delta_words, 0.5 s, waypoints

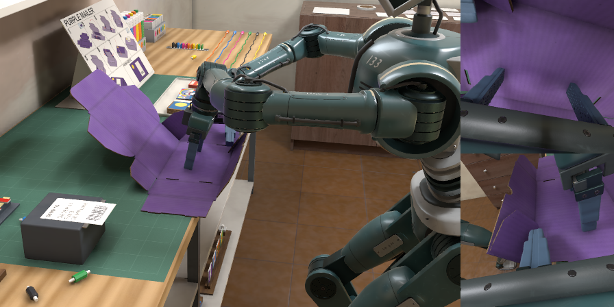R 14 585 1392, -3 47 -88, -100 0 3, 0. L -74 598 1325, -21 98 3, -15 0 -99, 98. Base. Camera 615, 1 41 91, 100 -3 0

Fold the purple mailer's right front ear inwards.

R left 1 up 10 away 32 tipaway 3 cw 5 tipright 1 L left 1 down 16 near 2 tipnear 1 ccw 1 open 1 B500500500
